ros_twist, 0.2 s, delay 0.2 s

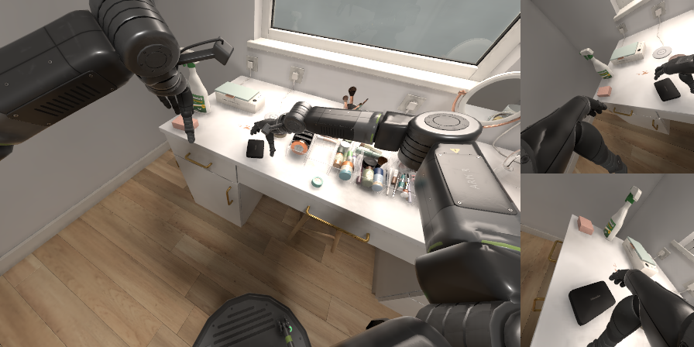R 673 -215 43, 10 11 -99, 94 30 13, 96, tips 15 -19 119, 21 113 120, 4 114 121, -12 114 118, -28 110 98. L 557 19 250, 0 0 -100, -100 0 0, 96, tips 15 12 123, 21 -106 124, 4 -106 125, -13 -107 122, -28 -104 102. Camera 159 -26 506, 60 -22 -77, -29 -96 5

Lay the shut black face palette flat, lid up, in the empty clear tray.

right_twist: {linear: {x: 0.039, y: 0.018, z: 0.006}, angular: {x: -0.12, y: 0.17, z: -0.69}}
right_gripper: {position: 0.096}
right_thumb: {thumb_x: 0.000, thumb_y: 0.000, thumb_z: 0.000}
right_index: {index_x: 0.000, index_y: 0.000, index_z: 0.000}
right_middle: {middle_x: 0.000, middle_y: 0.000, middle_z: 0.000}
right_ring: {ring_x: 0.000, ring_y: 0.000, ring_z: 0.000}
right_little: {little_x: 0.000, little_y: 0.000, little_z: 0.000}
left_twist: {linear: {x: 0.001, y: -0.001, z: 0.000}, angular: {x: 0.00, y: 0.00, z: 0.00}}
left_gripper: {position: 0.096}
left_thumb: {thumb_x: 0.000, thumb_y: 0.000, thumb_z: 0.000}
left_index: {index_x: 0.000, index_y: 0.000, index_z: 0.000}
left_middle: {middle_x: 0.000, middle_y: 0.000, middle_z: 0.000}
left_ring: {ring_x: 0.000, ring_y: 0.000, ring_z: 0.000}
left_little: {little_x: 0.000, little_y: 0.000, little_z: 0.000}
